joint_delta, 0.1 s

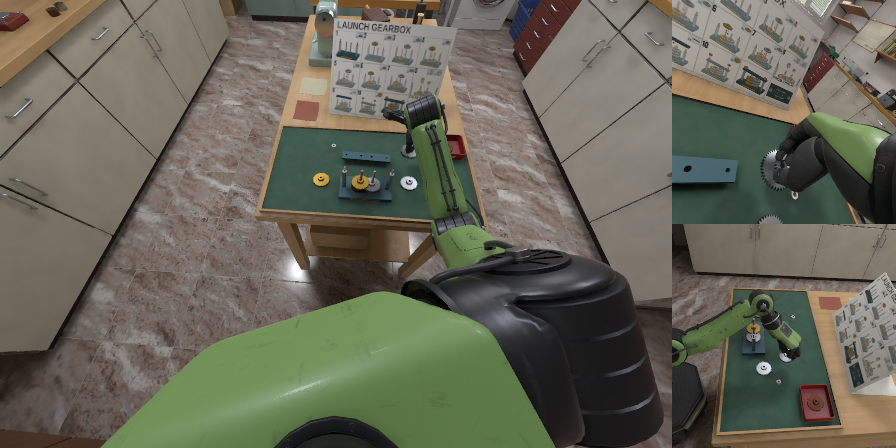R joints 26 28 91 -91 44, 571 -409 98, 0 0 -100, 64 -77 0, 11, tips 16 35 124, 23 61 125, 6 62 125, -10 43 56. Torso joints 685. Base. Camera 111 -18 639, 43 -13 -89, -29 -96 0

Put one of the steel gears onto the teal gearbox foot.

R515495587406481489t501512496i499495498m500493497r500500500 B500500500
